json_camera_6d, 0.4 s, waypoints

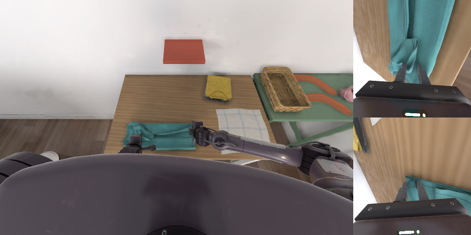R 102 63 759, -8 -12 99, 0 99 12, 25. L -208 130 710, -8 -12 99, 0 99 12, 29. Base. Camera 729, 0 -47 -88
{"right": {"position": [0.102, 0.063, 0.759], "rotation": [0.997, -0.006, 0.082, -0.004, 0.993, 0.116], "gripper": 0.025}, "left": {"position": [-0.208, 0.130, 0.710], "rotation": [0.997, -0.006, 0.083, -0.004, 0.992, 0.123], "gripper": 0.029}, "base": [0.000, 0.000, 0.000]}

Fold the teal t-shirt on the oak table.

{"right": {"position": [0.103, 0.079, 0.733], "rotation": [0.997, -0.005, 0.083, -0.003, 0.996, 0.090], "gripper": 0.031}, "left": {"position": [-0.208, 0.143, 0.684], "rotation": [0.997, -0.003, 0.082, -0.004, 0.996, 0.090], "gripper": 0.033}, "base": [0.000, 0.000, 0.000]}
